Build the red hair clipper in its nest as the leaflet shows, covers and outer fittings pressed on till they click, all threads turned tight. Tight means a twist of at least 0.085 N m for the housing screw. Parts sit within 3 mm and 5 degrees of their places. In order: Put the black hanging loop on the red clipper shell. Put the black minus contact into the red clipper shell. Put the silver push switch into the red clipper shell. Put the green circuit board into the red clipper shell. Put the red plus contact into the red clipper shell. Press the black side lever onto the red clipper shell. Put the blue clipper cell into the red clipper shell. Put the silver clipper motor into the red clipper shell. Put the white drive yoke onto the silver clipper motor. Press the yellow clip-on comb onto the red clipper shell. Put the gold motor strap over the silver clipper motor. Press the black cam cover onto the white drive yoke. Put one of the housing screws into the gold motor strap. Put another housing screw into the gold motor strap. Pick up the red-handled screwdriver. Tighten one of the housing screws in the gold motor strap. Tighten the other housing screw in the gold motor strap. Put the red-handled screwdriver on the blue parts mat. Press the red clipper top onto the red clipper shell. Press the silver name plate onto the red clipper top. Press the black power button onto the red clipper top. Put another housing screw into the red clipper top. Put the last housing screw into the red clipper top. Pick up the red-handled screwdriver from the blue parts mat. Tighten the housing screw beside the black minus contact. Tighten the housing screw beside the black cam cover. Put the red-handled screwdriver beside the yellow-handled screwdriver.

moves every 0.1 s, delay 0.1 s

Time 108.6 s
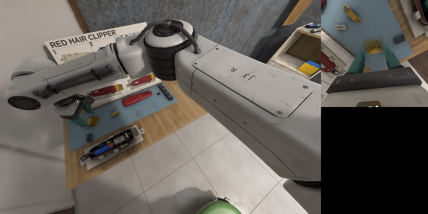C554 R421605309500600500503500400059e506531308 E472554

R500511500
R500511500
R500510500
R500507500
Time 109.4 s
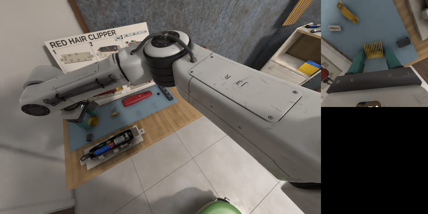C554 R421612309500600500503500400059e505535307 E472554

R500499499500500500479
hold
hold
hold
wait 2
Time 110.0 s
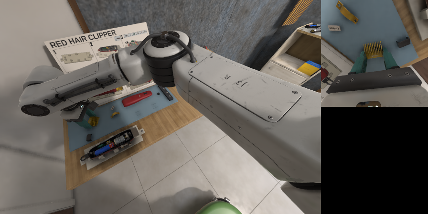C554 R421612309500600500503500400046e505535307 E472554

hold
hold
R500500500500500500492
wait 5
R501487500
R502474500
R510467498500497500500e510477508
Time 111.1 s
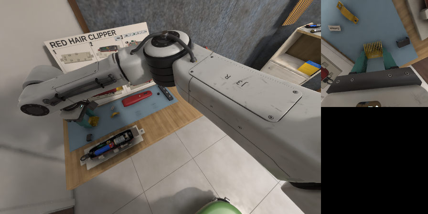C554 R421610309500600500503500400045e506534307 E472554

R521470494500494499500
R538480491500491500500
R552492487499487500500
R559499486499485500500e551491521
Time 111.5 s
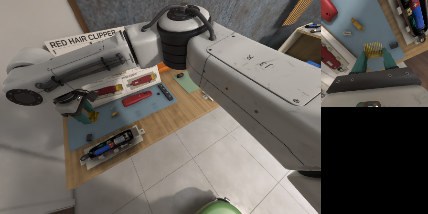C554 R430598306500600501511501401045e515526313 E472554

R559500485500485499500
R559500484500485499500
R559500485499485499500
R556501486499486499500
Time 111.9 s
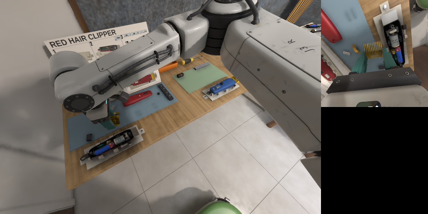C554 R455598300499600501532501405045e537522321 E472554

R550504487500487499500e541496504
R532512491500491500500e526502502
R515518496e512508501
R504514499
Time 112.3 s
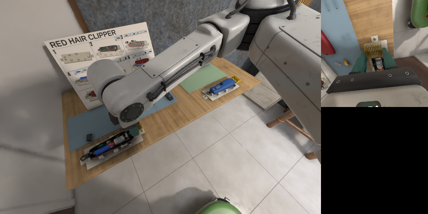C554 R474600295500600500549501413045e554522323 E472554

hold
hold
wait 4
R500501500500499500500
R500502499
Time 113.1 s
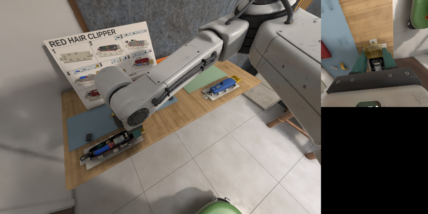C554 R475603295500600500549500413045e554523323 E472554

R500503499
R500503500
R500503500
R500502500
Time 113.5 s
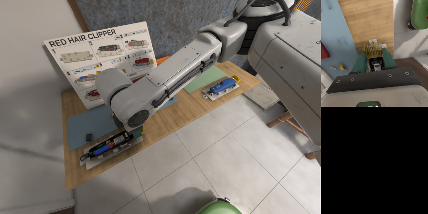C554 R475604295500600500550500413045e554524323 E472554

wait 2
R500504500
R500507500
R500510500
R501513500
R501514500
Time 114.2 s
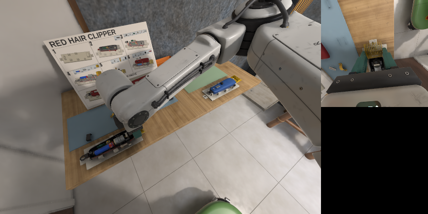C554 R475605295500600500550500413045e554525323 E472554

hold
R501509500
R501505500
R501501500e498497500
R500499500
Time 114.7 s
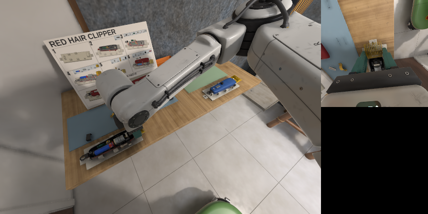C554 R475605295500600500550500413045e554525323 E472554

R500498500
hold
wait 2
R501499500500500500510
R501499500500500500507
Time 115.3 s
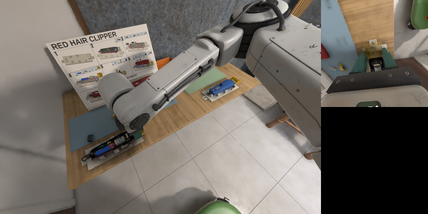C554 R475607295500600500550500413045e554526323 E472554

hold
hold
R500500500
hold
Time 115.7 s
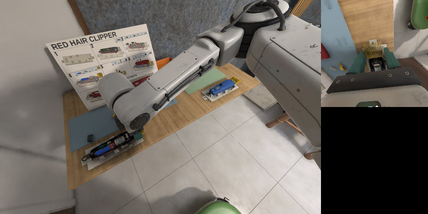C554 R475607295500600500550500413053e554526323 E472554

hold
hold
R498488501
R494477505500499500473
R479481516500497500500
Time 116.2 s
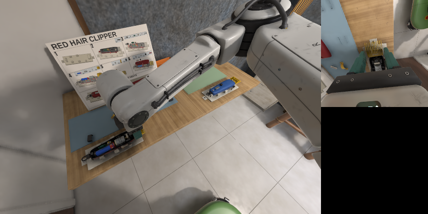C554 R475604295500600500550500413048e554525323 E472554

R464492528500496499500
R455498535500495499500e463501496
R453499536500494500500e461503494
R456502534501494501500e464507494
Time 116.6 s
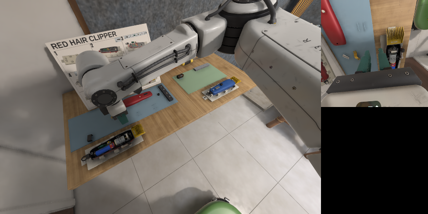C554 R460600307501600499555499417025e544522322 E472554

R462506530501495501500e467509493
R476514520
R490521508500498500500
R497512503
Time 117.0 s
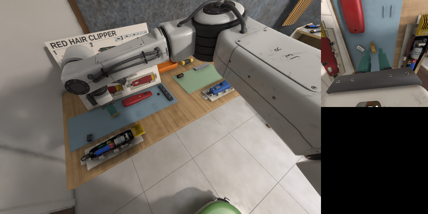C554 R446603318501600500560499420025e531526319 E472554

R499505500
hold
hold
R501500500
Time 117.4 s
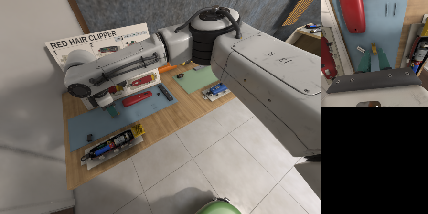C554 R446606318500600500561499421025e529528319 E472554

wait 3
R500503500
R501506500501499501500
R501508500
R501508500
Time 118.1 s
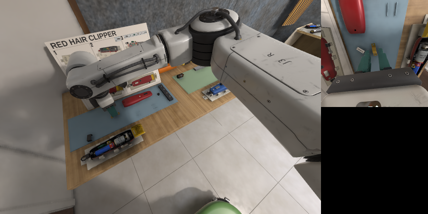C554 R446607318500600500561500421025e530529319 E472554

R500507500
R500505500
R500503500
hold
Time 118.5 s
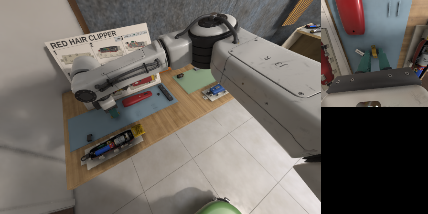C554 R446610318500600501562501421025e530531319 E472554

R500500500
R500500500500500500475
hold
hold
hold
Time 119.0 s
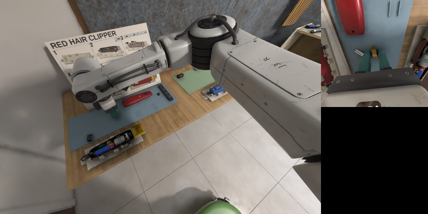C554 R446611318500600501562501421018e530532319 E472554

hold
hold
hold
hold
R500486500
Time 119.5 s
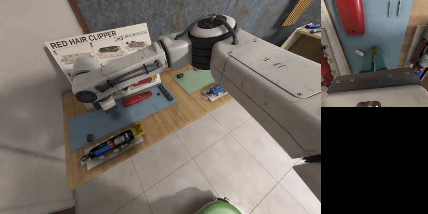C554 R446611318500600501562501421012e530532319 E472554

R501473498500498500500
R504467490500488500500
R509471480500475499500e507476501
R513481469500461499500e510482502
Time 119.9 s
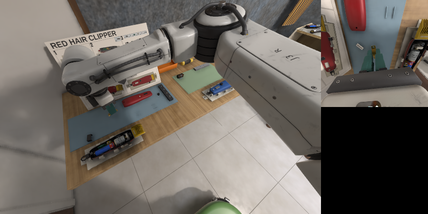C554 R447600315499600501571501429012e532527319 E472554

R516493461500452499500e509492502
R517499458499448500500e509496502
R518502458499447500500e506497501
R518501459500448500500
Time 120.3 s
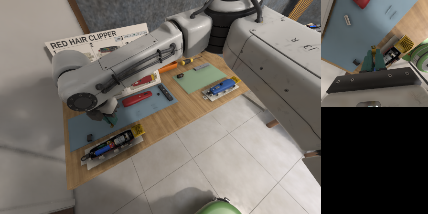C554 R455597297499600500600501502012e536521320 E472554

R516505462500452499500
R511513475500468499500
R505519488500486500500
R501513497499496500500
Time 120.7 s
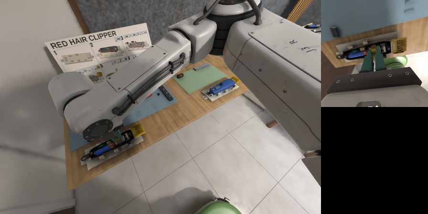C554 R460602286500600501587500549012e536524320 E472554

hold
R500500500
hold
hold
hold
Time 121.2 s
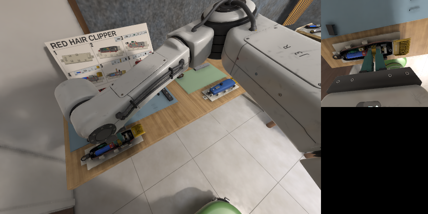C554 R460604286500600500587500549012e536525321 E472554

hold
R500500501
R500502501
hold
R500502500
R500502500
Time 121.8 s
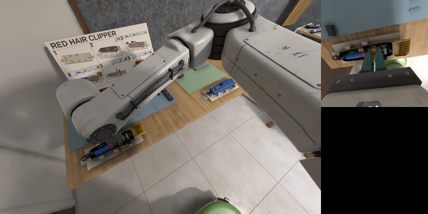C554 R460604286500600500587500549012e536526321 E472554

R500502500
R500501500
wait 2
R500500500500500500510
R500500500500500500507
hold
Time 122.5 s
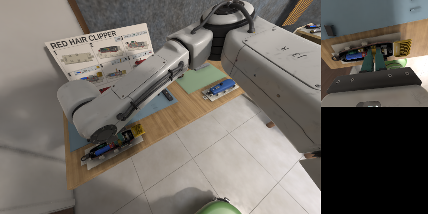C554 R460605286500600500587500549012e536526321 E472554

hold
hold
hold
hold
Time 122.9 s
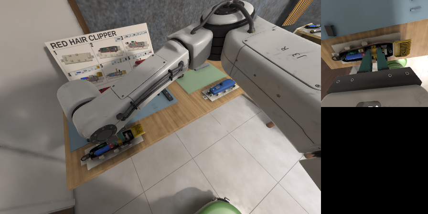C554 R459605286500600500587500549019e536526321 E472554

hold
R496489500500508500500e497491499
R489480501500517500522e493486498
R479483502500532500500e483491495
R470494503500546500500e475503493
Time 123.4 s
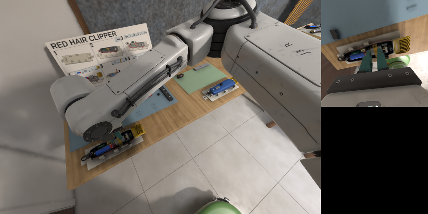C554 R457601286500600500592500539019e534524320 E472554

R465499504500553500500e471505491
R466500504500554500500e471505490
R466500504500554500500e471506489
R466499504501554501500e472503488
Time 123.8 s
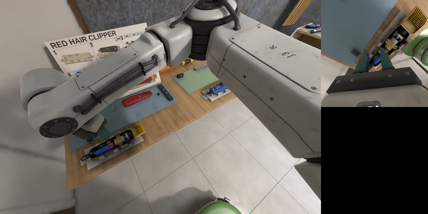C554 R444599288500600500595500467038e523524317 E472554

R466503503501554501500e473503487
R468506503500550500500
R477512502500535500500
R488519501500519501500
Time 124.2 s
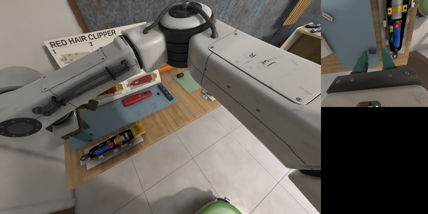C554 R429600289500600500544500410041e511526311 E472554

R496514501500508501500
hold
hold
hold
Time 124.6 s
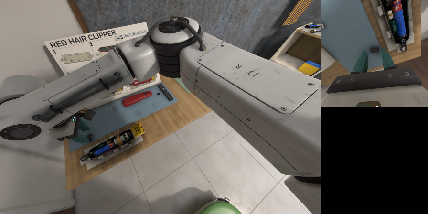C554 R426605290500600500528500404041e509530309 E472554

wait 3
R501504499500499500500
R501508499
R501510499
R500509500
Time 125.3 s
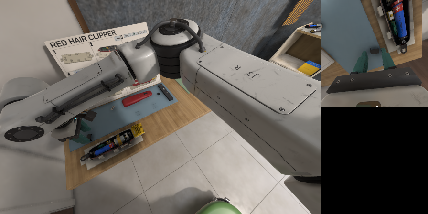C554 R426607290500600500529500404041e509531310 E472554

R500508500
R500507500
R500504499e498499499
R500502499
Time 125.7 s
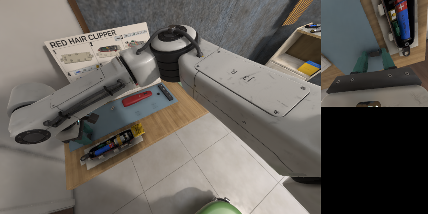C554 R426611290500600500529500404041e509534309 E472554

R500500500
hold
R500499500500500500479
hold
hold
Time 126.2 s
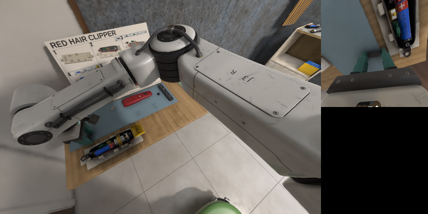C554 R426611290500600500529500404041e508533309 E472554

hold
hold
hold
hold
hold
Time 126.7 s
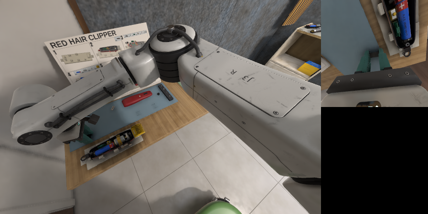C554 R426611290500600500529500404027e508533309 E472554

R500500500500500500492
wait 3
R500488500
R502476500
R507469500500499500500
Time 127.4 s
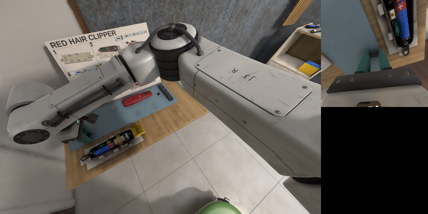C554 R426608290500600500529500404026e508532309 E472554

R515470500500497500500
R532479500500495499500e527483514
R546490500500492499500e539485518
R554498500500491500500e546492519
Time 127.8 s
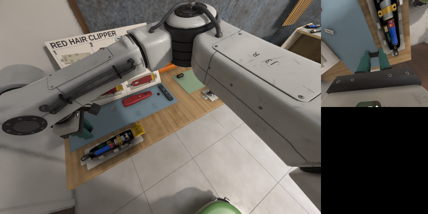C554 R436598290500600501534501406026e515526313 E472554

R556500499500491500500e549494517
R554501499499492500500e546496513
R549503500499492499500e543499510
R534508500500494499500e527502505
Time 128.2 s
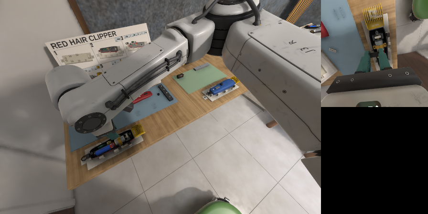C554 R459599289499600500546501411026e536523320 E472554

R518514499e512507502
R506510500e504504501
Re501501500
hold
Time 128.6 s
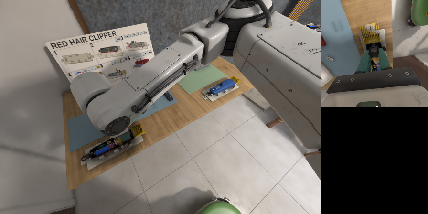C554 R466603289500600500549500413026e543525322 E472554

hold
hold
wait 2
R500502500500499500500
R500505500
